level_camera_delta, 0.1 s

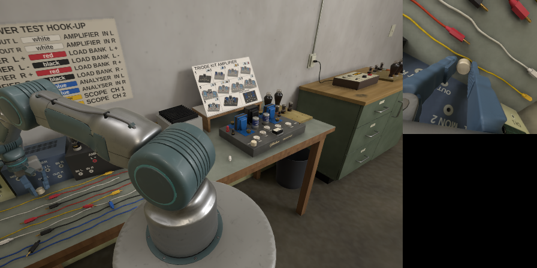R -729 573 619, 0 100 1, -69 0 -73, 26. Base. Camera 589, -3 49 87, 100 7 0

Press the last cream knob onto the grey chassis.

R537475500500500500474 B500500500
